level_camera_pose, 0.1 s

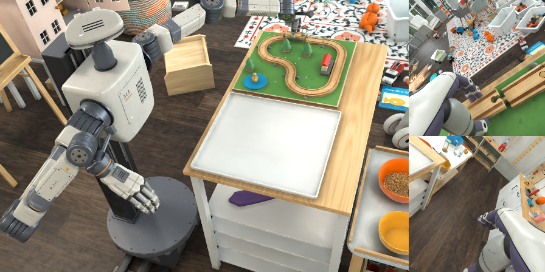R -315 995 724, 0 100 0, 93 0 -38, 96, tips 15 -12 123, 21 106 124, 4 106 125, -13 107 122, -28 104 102. L 273 1221 1766, 1 100 1, -38 1 -93, 35, tips 16 -22 124, 23 -72 125, 7 -72 125, -10 -43 56, -22 -42 50. Base. Camera 2069, -9 72 68, 99 13 0
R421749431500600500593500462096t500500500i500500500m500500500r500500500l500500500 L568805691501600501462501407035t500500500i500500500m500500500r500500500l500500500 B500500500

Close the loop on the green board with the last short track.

L570805691501600501462501407020t502483496i499510498m500509497l501501501
